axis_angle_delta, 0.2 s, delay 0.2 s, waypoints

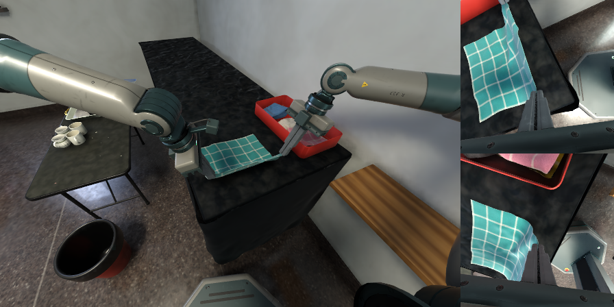R 529 -242 105, -5 32 -95, -88 -46 -11, 1. L 454 21 105, 13 -30 -95, -99 -7 -11, 2. Base. Head -6 46. Camera 135 -9 523, 69 -7 -72, -10 -100 0

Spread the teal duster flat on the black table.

right position: 5.2 1.5 4.0; rotation: 0.23 0.37 -0.90 10.9; gripper: 0.0
left position: 5.2 1.5 4.0; rotation: -0.40 0.17 0.90 11.1; gripper: 0.0
base: 0.0 0.0 0.0
